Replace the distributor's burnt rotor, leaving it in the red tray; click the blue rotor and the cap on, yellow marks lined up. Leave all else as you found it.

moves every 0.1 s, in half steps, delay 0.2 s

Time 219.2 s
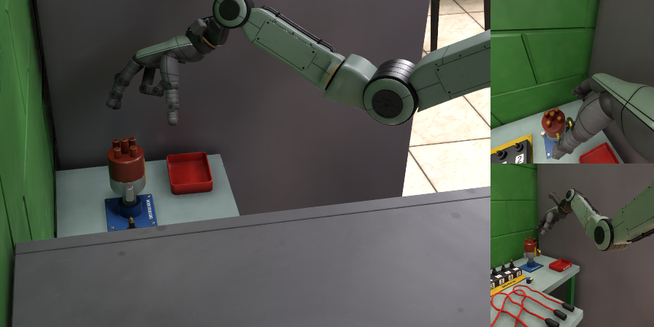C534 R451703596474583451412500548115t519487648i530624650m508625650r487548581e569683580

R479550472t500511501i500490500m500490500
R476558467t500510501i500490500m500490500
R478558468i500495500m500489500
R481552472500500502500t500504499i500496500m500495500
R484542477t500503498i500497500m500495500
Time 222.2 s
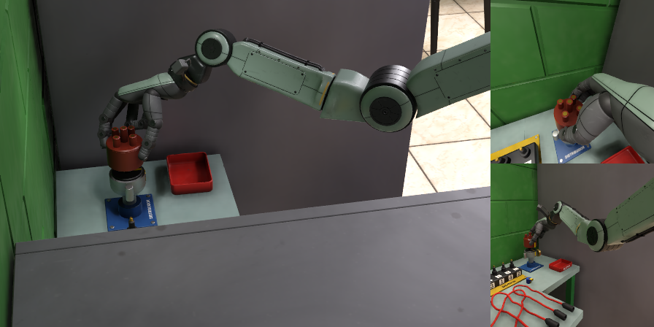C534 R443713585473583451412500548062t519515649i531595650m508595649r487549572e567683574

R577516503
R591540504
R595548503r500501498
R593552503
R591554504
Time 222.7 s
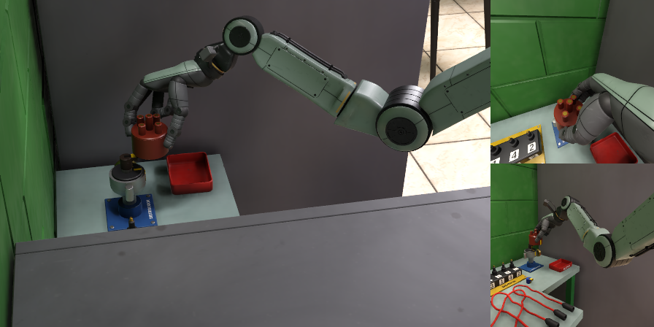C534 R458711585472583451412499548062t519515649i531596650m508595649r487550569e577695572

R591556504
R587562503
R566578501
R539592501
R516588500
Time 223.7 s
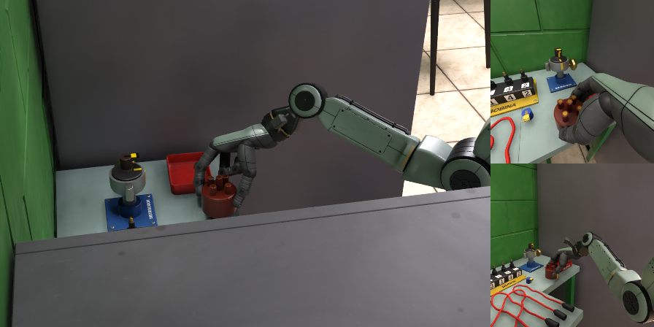C534 R488747587473583450412500547062t519515649i531596650m508595649r487551567e607716565

hold
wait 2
Rt503529495i499485498m500485497
Rt499500500i500499500m500499500
Rt500499500i500501500m500501500
hold
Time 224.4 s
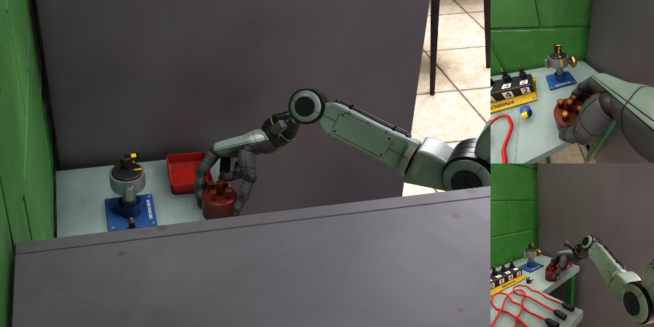C534 R488749587473583451412500547063t520514649i531596650m508595649r487551567e608716565

Rt500501500i500501500m500501500
Rt500501500i500501500m500501500
Rt500497500i500505500m500505500r500500501
Rt500494499i500509500m500509500r500498506
Rt500492499i500510500m500511500
Rt500493500i500510500m500510500r500499506
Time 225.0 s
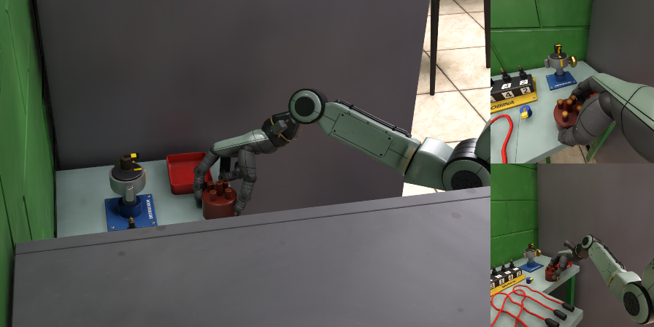C534 R488749587473583451412500547071t519510649i531601650m508600650r487551568e608716565

Rt500497500i500505500m500505500r500499507
Ri500501500r500499506
R503494503m500499500
R507480511i500498500m500498500r500500502
R511464520
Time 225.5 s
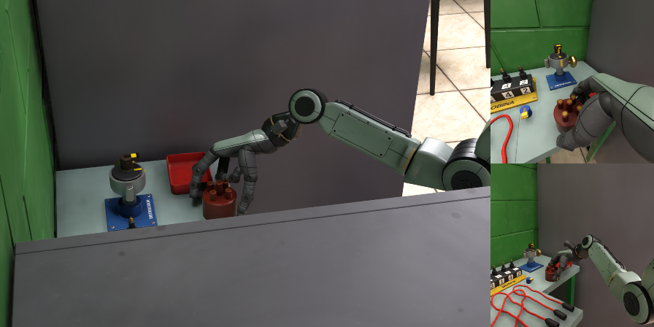C534 R488749587473583451412500547088t519503648i531610650m508611650r487548579e608717565

R515446529
R517436531
R515432527
R511440522
R507452515
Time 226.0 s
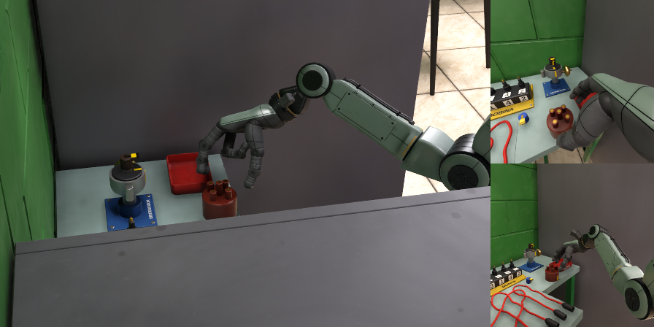C534 R492734594473583451412500548087t519503648i531609650m508609650r487548580e606715569

R504470509
R503486503
hold
R500498500
hold
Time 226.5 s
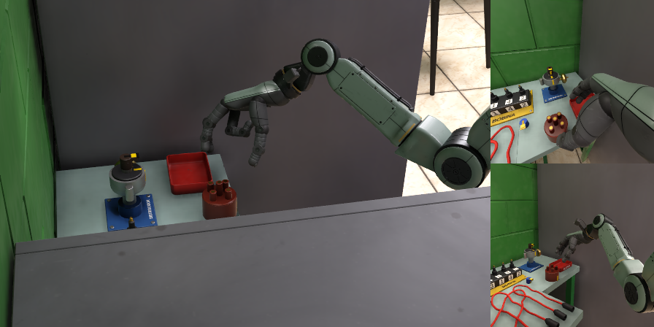C534 R493727596473583451412500548087t519503648i531609650m508609650r487548580e605714571

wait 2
Ri499500500m500499500
Rt500496501i497505501m499486498
Rt500490501i493511500m498462480
Rt500487500i492513499m499448454
Rt501489498i492510497m501462447
hold
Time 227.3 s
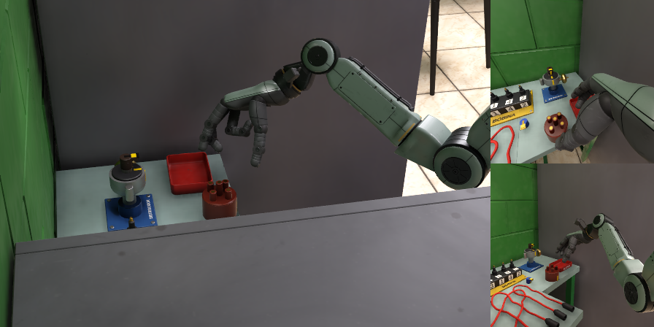C534 R493727596473583451412500547082t519493649i524620650m506569628r487548580e605714571

Ri498502499
Rm501499495
hold
Rt500501501i500497501m500500498
R493498497500504500500t500509502i500490502
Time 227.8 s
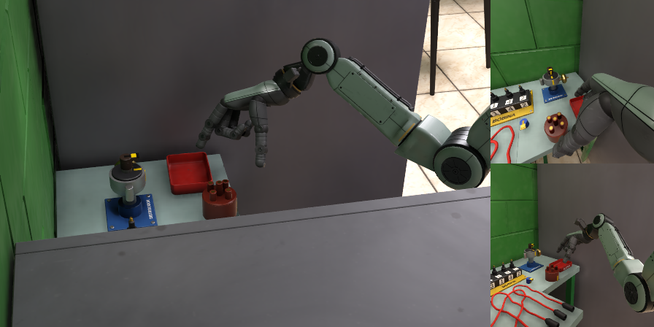C534 R493727596473583451412500547082t520488647i520625648m508553591r487548580e605714571

R483496496500510500500t500512502i500487502
R472492492500520500500t500514501i500487501
R460488487500528500500t500510500i500489500
R451484485500530502500t500509500i500489500
R447482483500532502500t500508500i500489500
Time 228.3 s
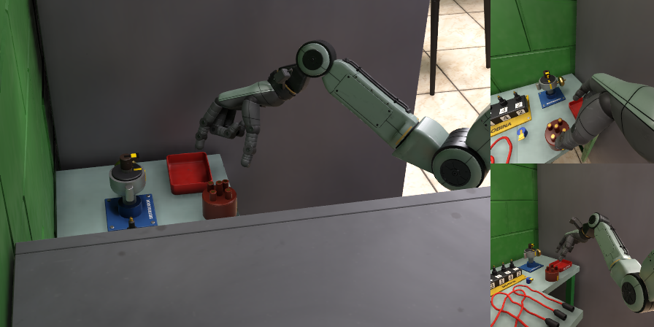C534 R487725595467583455420500559058t520503649i520608650m508553589r487548580e603714568

R447484483498534502500t500510500i500490500
R447486483498536502500t500508500i500496500
R447484483500534502500t500497500
R448482481500534500500t500511499i501485498m500500498r500500498
R446484482500534500500t500500499i500498500m500500501r499500500
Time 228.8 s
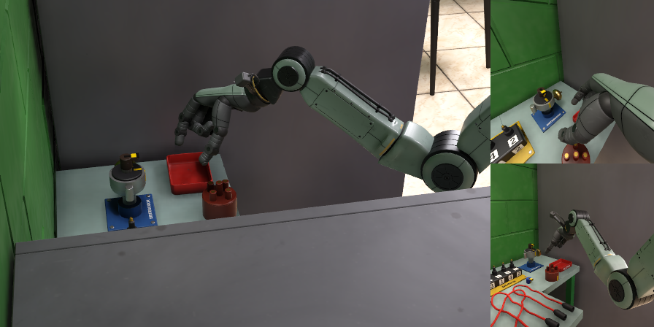C534 R472720591453582467442500582042t520513649i520597650m508553589r487548580e594710562

R447484483500534502500t499502499m500500501r500500501
R447484483500534502500t500507499i500499500m500500501r500500501
R449486483500534500500t500502500i500502500
R458498487500526500500i499502500
R473518492500518502500i499504500
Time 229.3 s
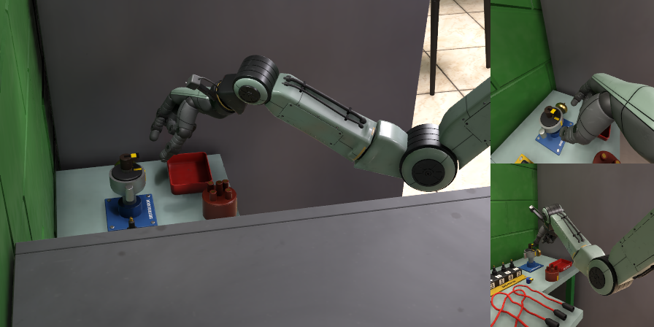C534 R456716587444581483472500596032t520521648i520591650m508553590r486548580e580702556

R487524497500510502500
R498514498
R500504500
hold
hold
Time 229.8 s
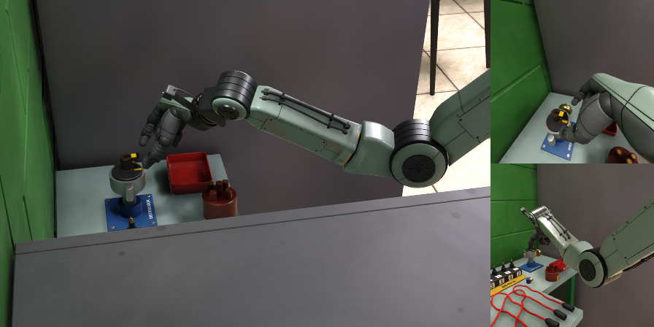C534 R452720586442581488480500598036t520518649i519594650m508553590r486548580e577700554

R498500498t500501500
R485506495t500504500i500496500
R470512493500500498500t500508500i500493500
R461516492t500510500i500490500
R463520492t500503500i500496500
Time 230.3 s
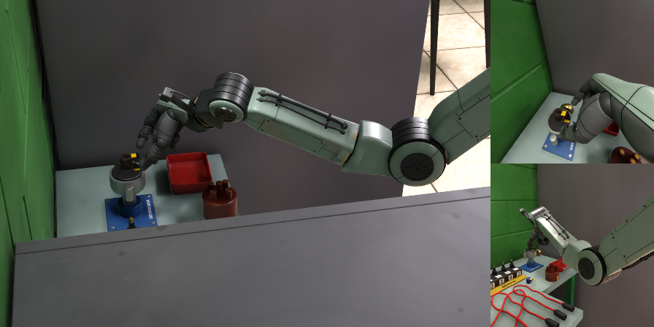C534 R450721585442581488480500598033t520520649i519593650m508553590r486548580e576699553

R478514495t501516497i502484497m500500497r500500497
R493504497t500499500i500498500m500500501r501500500
Rt500501501i500499501m500500501r500500501
Rt500509498i501490498m500500499r500500499
Rt500499500i500501500m500500501r500500501
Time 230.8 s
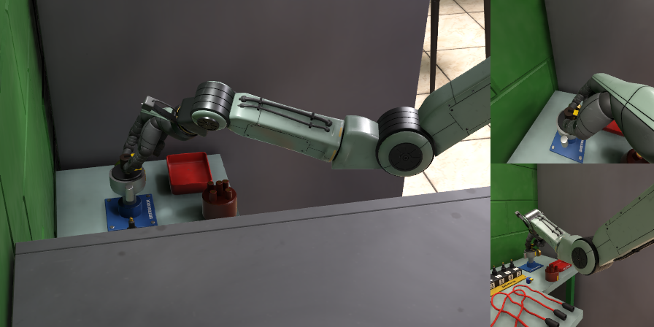C534 R444724584443581488480500598018t520530648i520582650m508552589r487548579e571693553

Rt500497500m500500501
Rt500501500i500499500m500500501r500500501
Rt502521495i503479495m500500497r500501497
Rt500499501i500501501m500501500r499500500
Rt499498501i499502501m500500501r500500501
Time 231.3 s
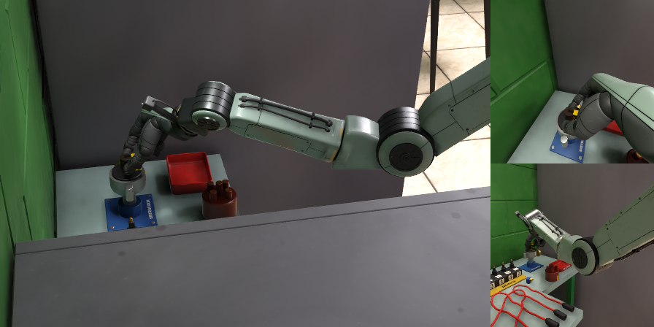C534 R444724584443581488480500598008t520537647i521576649m508552589r487549579e571693553

Rt501514496i502486495m500500499r500500499
Rt503532488i505468487m500500496r500500496
Rt504535485i506465484m500500496
Rt504531487i506470487m500500496r500500497
R498496498t504535485i506467485m500500496r500500497
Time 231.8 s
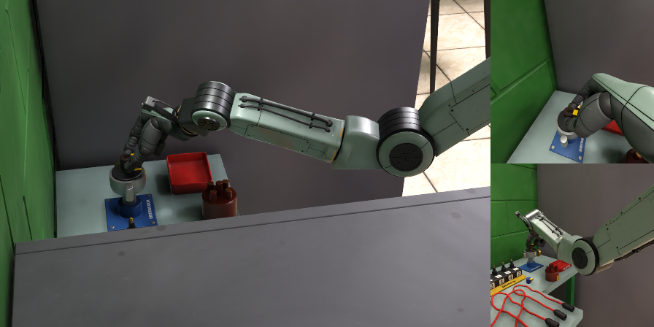C534 R444724584443581488480500598005t519539647i521574649m508553586r486549576e571693553

R498486498t505536484i507466484m500500496r500500497
R498472500m500500496r500501497
R498454500m500500496r500501497
R502444502
R509442510500502498500m500501497r500501497
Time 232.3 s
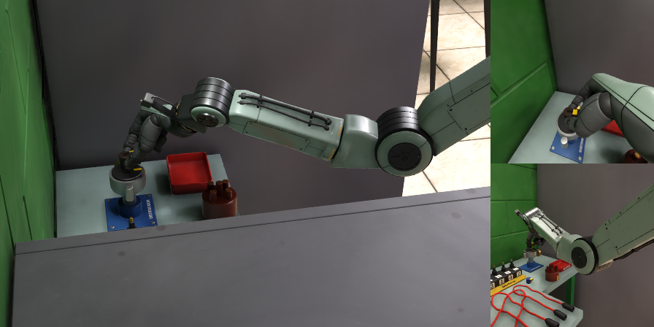C534 R444719584443581488480500598004t518540647i521573649m508553579r486549571e570692553

R518444523499508496500
R537482543499514494500
R553528562500518492500t507535484m500500499r500501498
R561552570500522492500
R559552571500522492500
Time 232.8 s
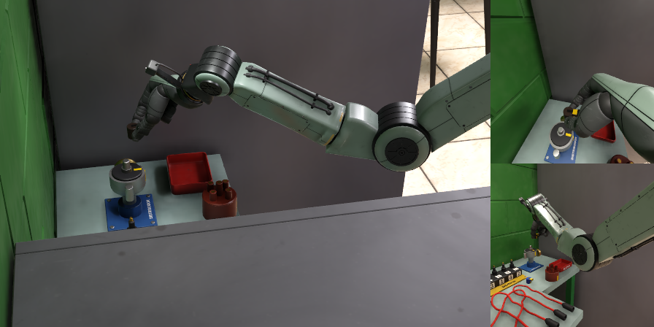C534 R450711591445583492488501599004t518540647i521573649m508554577r486550568e569691555

R559554571502522489500
R556556567502522489500
R550564558500520492500
R542572548501516494500
R525568529501510496500
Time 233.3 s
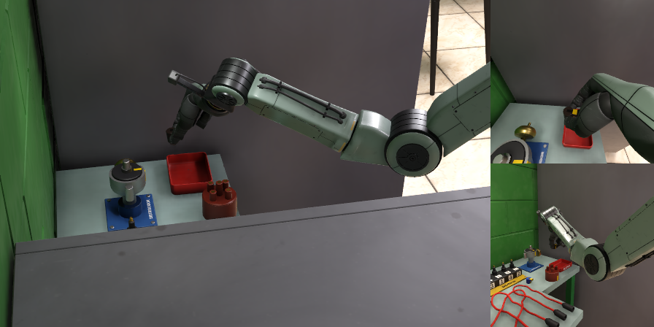C534 R468728612452587504510501599004t519540647i521573649m508554576r486551567e578699561

R509556512
R503534503
R502512500
R500502498
hold
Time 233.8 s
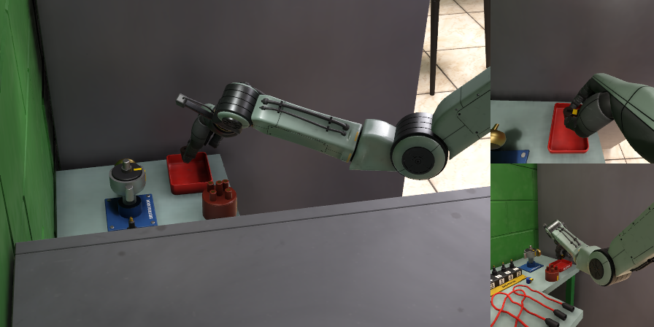C534 R471741616454588506515500599004t519540647i521573649m508554576r486551567e580701561

hold
R500498500
R500500500t507533486i506469486
R504508499501500504500t506526490i504475490r500501500
R506516499502500510500t505522492i503479492
R506532499503500512500t504518494i503482494
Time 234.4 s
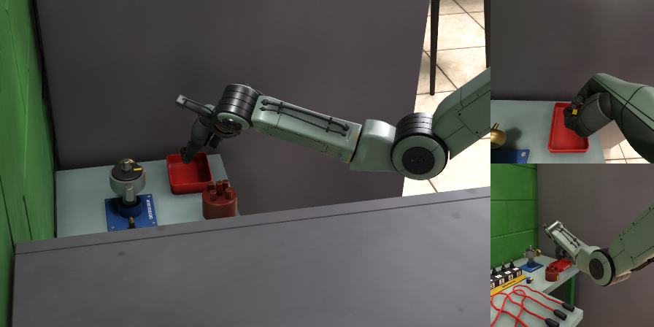C534 R471741616453588507515500599005t520540647i521574649m508554576r486552567e581701561

R506546499500500508500t503516495i503484495
R504542499501500504500t502515496i502486496
R500528502500500502500t501514496i502487496
R500516500t501513496
R500506500t501512496i502488496
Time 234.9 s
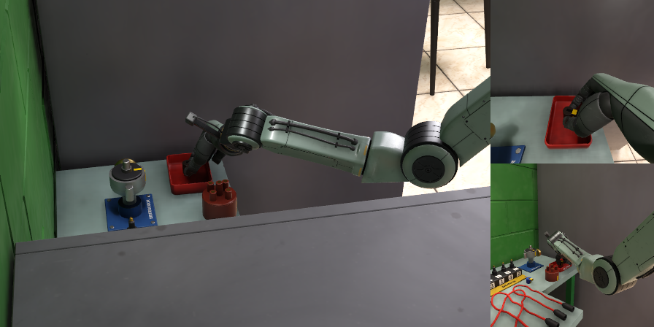C534 R472751616447585508515500599006t522539648i521575649m508554576r486552567e585705560

hold
R500500500t501511497
Rt500511497
Ri502489497
Rt500509498i501492498
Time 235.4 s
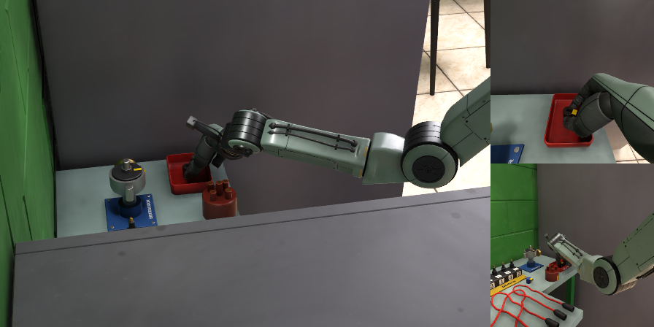C534 R472752616447585507515500599006t522538648i521574649m508554576r486552567e585705560

Rt500503499i500497499
Rt501500500i500500499
Rt501499500i500501500
hold
Rt500499500i500501500
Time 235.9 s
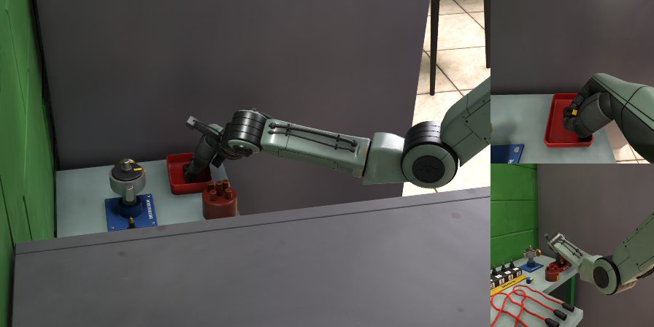C534 R472752616447585507515500599009t521537648i521576649m508554576r486552567e585705560

Rt500497500i500502500
Rt499491500i499508500m500499504r500498504
Rt499488500i499511500m500499508r500498506
Rt499487500i499513500m500498509r500499506
Rt499489501i499511501m500500507r500499507
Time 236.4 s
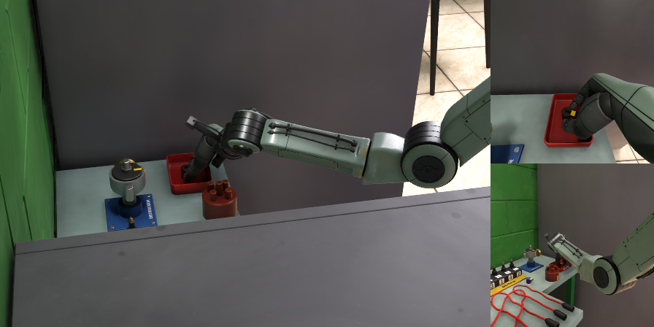C534 R472752616447585507515500599020t521529648i520584649m508553580r486550570e585705560

Rm500500506r500499506
Rr500498505
Rt500499500
hold
Rr500500501
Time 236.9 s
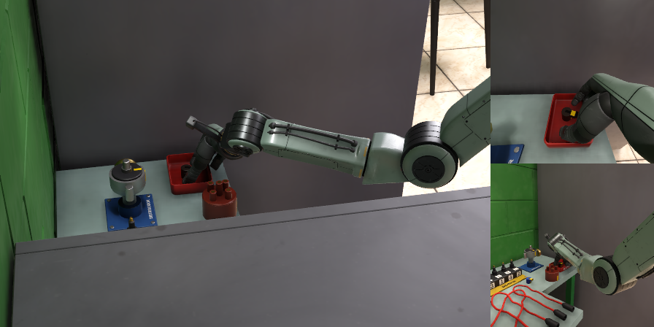C534 R472752616447585507515500599036t520518649i519595650m508552589r486548580e585705560

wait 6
R500494500
R502476500
R502454498
R502430489
R505412478498500502500
R512412456497502503500
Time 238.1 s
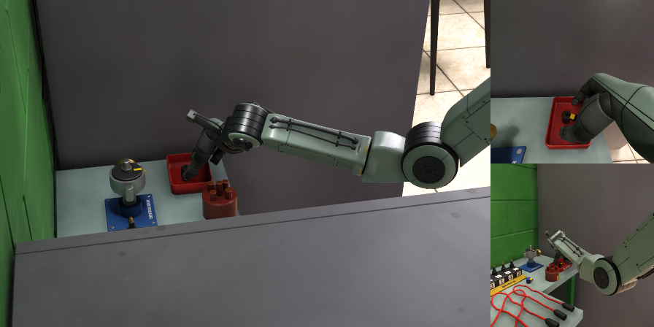C534 R472747616447585507515500599036t520518649i519595650m508552589r486548580e585705560

R518424436497502505500
R522444417497502505500
R526466406495504505500
R526484400494504508500
R528500397494504508500
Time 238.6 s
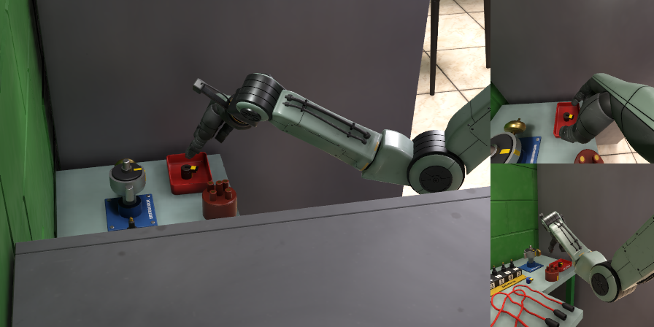C534 R476725602444583506516503599036t520518649i519595650m508552589r486548580e587707555

R530508397494504508500
R528518397493502506500
R526540408495502505500
R522562419495502505500
R517580432495502505500
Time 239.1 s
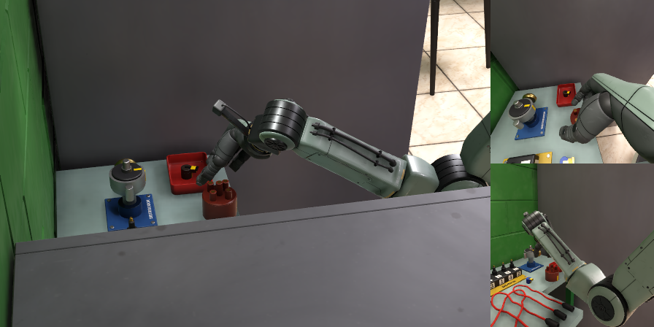C534 R484725571438578504519510598036t520518649i519595650m508552589r486548580e598714542

R515584447
R511574467498500502500
R506556482
R503534493498500500500
hold
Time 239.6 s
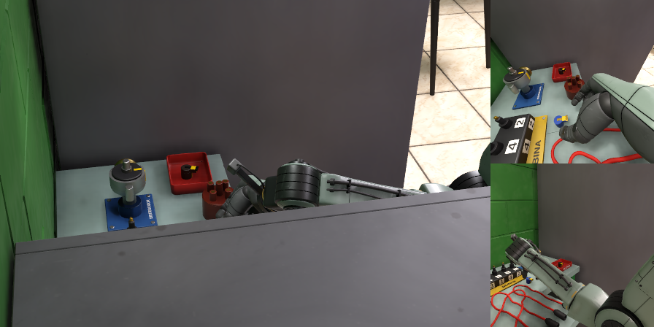C534 R488744557435576504521513597036t520518649i519595650m508552589r486548580e605717539

R500502500
hold
hold
hold
R481504504t500504500i501496500
R463508507t500507500i501492500
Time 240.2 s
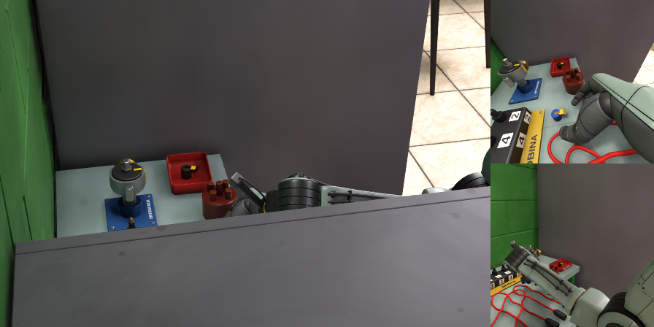C534 R488749556435576503521514597036t520518649i519595650m508552589r486548580e606718538

R459514507t500510500i501490500
R463516507t500504500i500494500
R478510503t500504500i500495500
R492504500t500501499
Rt500505499i500493499m500500499r500500499
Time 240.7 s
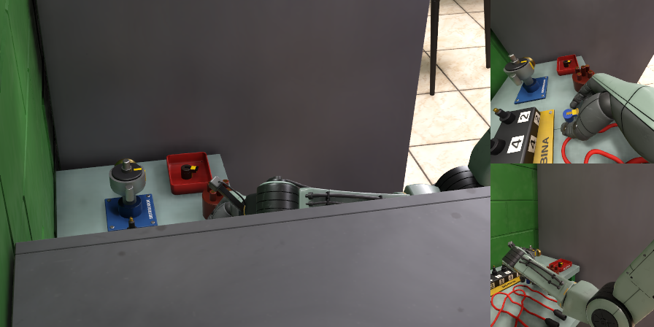C534 R479752558435576503521514597023t520526649i520585650m508552589r486548580e599714538

Rt500502500i500499500m499500501r501500500
Rr501500500
Rr500500501
Rt500501500i500498500r499500500
Rt499505500i500494500
hold
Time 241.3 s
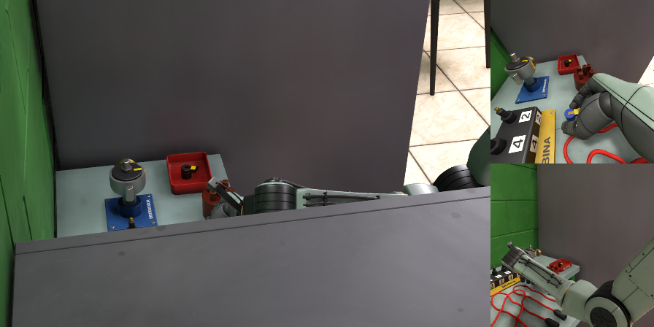C534 R479752558435576503521514597019t520529649i520582650m508552590r487548580e598714538

Rt500505500i501494500
Rt500505500i501494500
Ri500494500
Rt500502499i500496499m500500499
Rt501507498i501493497m500500497r500500498
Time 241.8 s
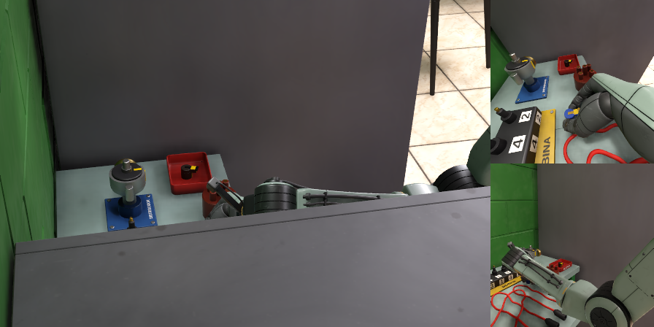C534 R479752558435576503521514597010t519535649i521575651m507552590r486548580e598714538

Rt501512497i502489496m501499496r500500496
Rt501512497m501500496
R500496500t501513497m500500496r500500496
R500478500i501489497m500500496r500500497
R500456500m500500496r500500497
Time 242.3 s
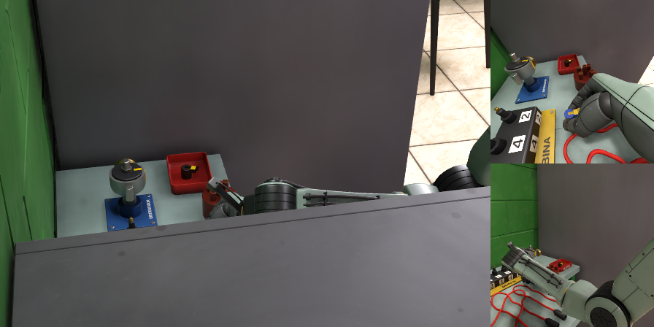C534 R479752558435576503521514597008t519536649i521573650m508552586r486548576e598714538

R497432503m500500496r500501497
R488416509
R465420525t502511497m500500496r500501497
R444432542
R430440551500498498500m500501497r500501497
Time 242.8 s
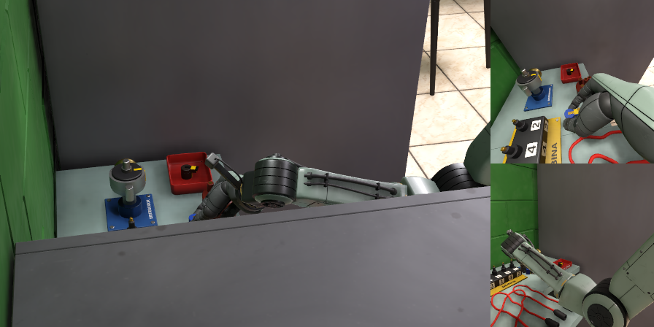C534 R477736559435576503521514597008t519536649i521574650m508552580r486549571e592710539

R426446554
R426448554
R428448553m500501499r500502499
R428448553
R432456551
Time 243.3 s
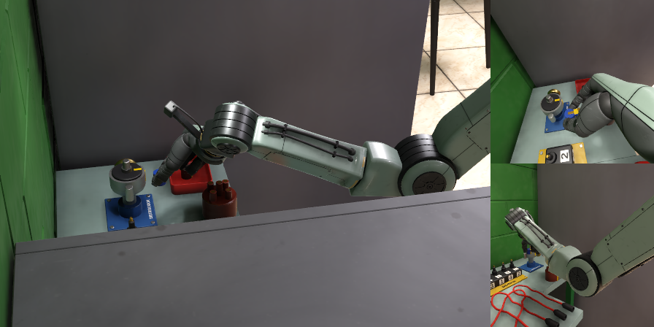C534 R457720574436577502520514597008t519536649i521574650m508553576r486550568e572695544

R449486538
R470516523
R488522509
R498510500
R502504498
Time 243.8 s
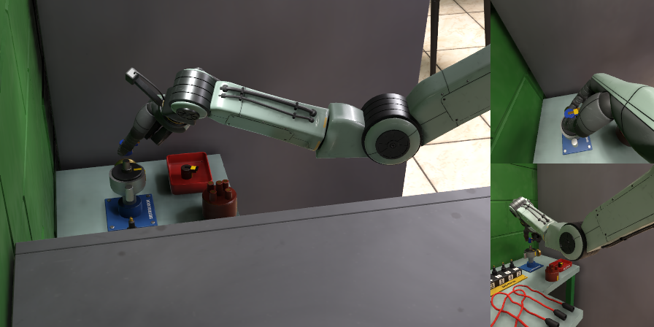C534 R443716584436577502520514597008t519536649i521574650m508554576r486552567e562683549

hold
hold
hold
R502506500500504502500
R502514498500506502500
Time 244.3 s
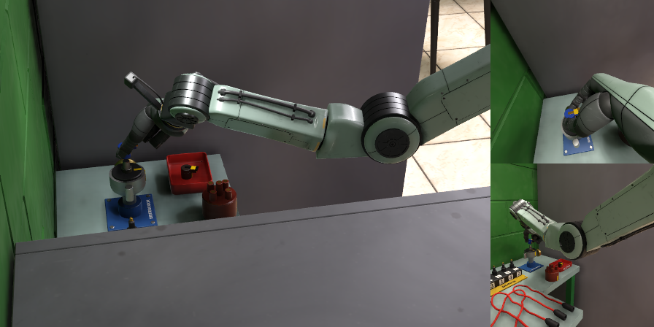C534 R443716584435576502520514597008t519536649i521574650m508554576r486552567e562683548

R502520498
R500520500500502500500
R500520500
R500518500
R502512500
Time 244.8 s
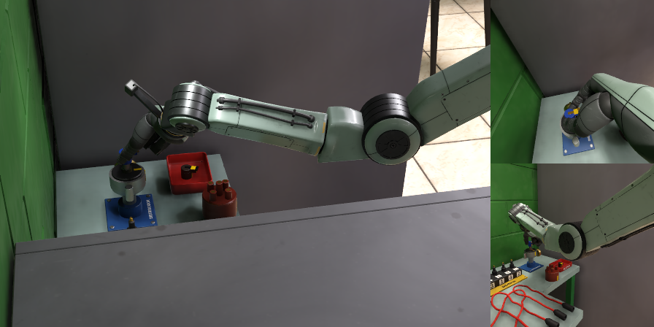C534 R443721584435576504523514596008t519536649i521574650m508554576r486552567e562683548

R500506500
hold
hold
Rt501508498i502491498
Rt500503499i500497499
